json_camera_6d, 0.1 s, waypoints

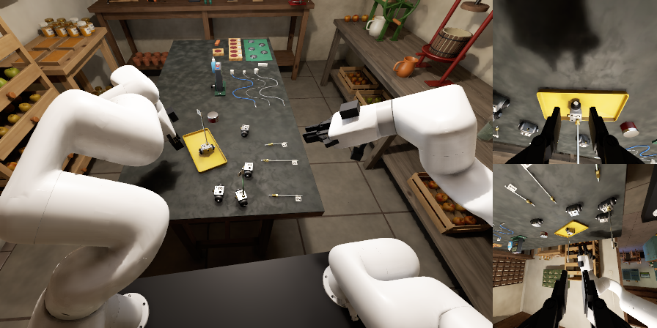R 182 -82 564, -75 10 65, -40 71 -58, 20. L -259 -87 771, 23 54 81, -46 -67 58, 39. Camera 661, 0 -63 -77
{"right": {"position": [0.182, -0.082, 0.564], "rotation": [0.520, 0.697, 0.494, -0.401, 0.710, -0.578], "gripper": 0.020}, "left": {"position": [-0.259, -0.087, 0.771], "rotation": [-0.857, 0.506, -0.094, -0.461, -0.673, 0.578], "gripper": 0.039}}

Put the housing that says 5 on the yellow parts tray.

{"right": {"position": [0.182, -0.082, 0.564], "rotation": [0.520, 0.697, 0.494, -0.402, 0.710, -0.578], "gripper": 0.020}, "left": {"position": [-0.262, -0.088, 0.767], "rotation": [-0.857, 0.507, -0.094, -0.461, -0.672, 0.580], "gripper": 0.039}}
